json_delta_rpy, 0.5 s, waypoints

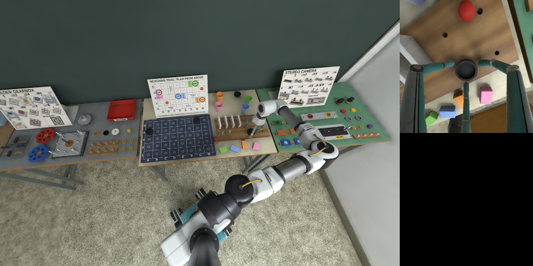R 272 -672 30, 0 1 -100, -100 0 0, 71, tips 0 -42 199, 37 21 199, -36 21 199. Base. Head -36 62. Camera 61 -51 1031, 38 -27 -89, -59 -81 -1

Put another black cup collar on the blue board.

{"arm": {"position": {"x": 0.0, "y": 0.0, "z": -0.2}, "grip": 0.34, "thumb": {"thumb_x": 0.0, "thumb_y": 6.1, "thumb_z": 0.0}, "index": {"index_x": -5.7, "index_y": -2.9, "index_z": 0.0}, "middle": {"middle_x": 5.7, "middle_y": -2.9, "middle_z": 0.0}}, "head": {"pan": 0.1, "tilt": 0.0}}
